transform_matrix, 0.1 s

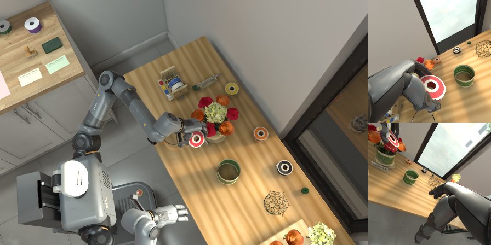R 381 -173 301, 0 1 -100, 100 0 0, 96, tips 17 -13 122, 29 106 123, 6 107 125, -18 107 121. L 560 111 299, 0 -19 -98, -94 -34 7, 69, tips 16 -5 123, 28 -90 124, 6 -91 124, -14 -43 56. Base. Camera 466 -313 1558, 5 37 -93, 97 -23 -4
right matrix: 0.000 1.000 -0.001 0.381 1.000 0.000 0.007 -0.173 0.007 -0.001 -1.000 0.301; gripper: 0.096; thumb: 0.017 -0.013 0.122; index: 0.029 0.106 0.123; middle: 0.006 0.107 0.125; ring: -0.018 0.107 0.121
left matrix: 0.345 -0.938 -0.002 0.560 -0.921 -0.339 -0.191 0.111 0.179 0.068 -0.982 0.299; gripper: 0.069; thumb: 0.016 -0.005 0.123; index: 0.028 -0.090 0.124; middle: 0.006 -0.091 0.124; ring: -0.014 -0.043 0.056
base: 0.000 0.000 0.000

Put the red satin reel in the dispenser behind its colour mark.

right matrix: 0.000 1.000 -0.001 0.381 1.000 0.000 0.006 -0.173 0.006 -0.001 -1.000 0.301; index: 0.029 0.106 0.124
left matrix: 0.340 -0.940 -0.024 0.561 -0.936 -0.336 -0.101 0.158 0.086 0.057 -0.995 0.313; gripper: 0.055; thumb: 0.018 -0.027 0.122; index: 0.027 -0.079 0.124; middle: 0.006 -0.081 0.123; ring: -0.013 -0.043 0.056
